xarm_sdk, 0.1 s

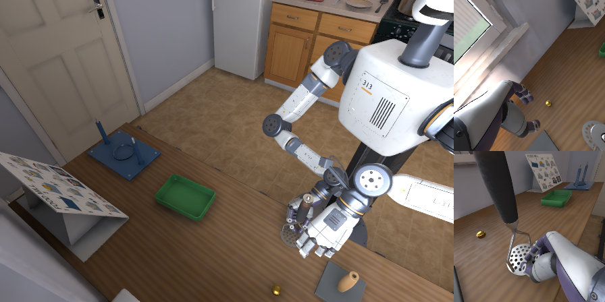R 421 112 14, 42 54 -73, 79 -61 0, 0, tips 19 35 123, 17 55 123, 6 44 72, -10 41 64, -22 39 58. L 511 224 227, 1 0 -100, -98 -18 0, 42, tips 15 -18 125, 24 -75 125, 7 -76 125, -10 -40 66, -21 -39 60. Base. Camera 829 372 854, -31 -61 -73, -89 45 0
right.set_servo_cartesian([421.3, 112.4, 14.0, -180.0, -43.1, 52.4])
right.set_gripper_position(0)
right.move_thumb(19.5, 35.3, 123.1)
right.move_index(17.2, 55.0, 122.7)
right.move_middle(6.5, 43.7, 72.4)
right.move_ring(-9.6, 40.8, 64.1)
right.move_little(-21.5, 38.9, 58.0)
left.set_servo_cartesian([510.7, 223.6, 227.4, -179.7, -0.3, -79.4])
left.set_gripper_position(374)
left.move_thumb(15.2, -18.1, 124.5)
left.move_index(23.6, -75.1, 125.1)
left.move_middle(6.6, -75.7, 125.1)
left.move_ring(-9.8, -40.5, 65.6)
left.move_little(-21.3, -38.6, 59.8)
base.move(0.0, 0.0, 0.0)

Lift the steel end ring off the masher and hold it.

right.set_servo_cartesian([421.3, 110.9, 3.5, -179.9, -42.0, 52.2])
right.set_gripper_position(81)
right.move_thumb(15.2, 30.5, 124.4)
right.move_index(15.2, 63.2, 125.0)
right.move_middle(6.5, 43.7, 71.8)
right.move_ring(-9.7, 40.8, 63.5)
right.move_little(-21.3, 38.8, 57.9)
left.set_servo_cartesian([487.8, 204.8, 264.5, -180.2, 0.1, -82.0])
left.set_gripper_position(372)
left.move_thumb(15.3, -17.5, 124.7)
left.move_index(23.6, -75.0, 125.0)
left.move_ring(-9.9, -40.4, 65.4)
left.move_little(-21.0, -38.7, 60.0)
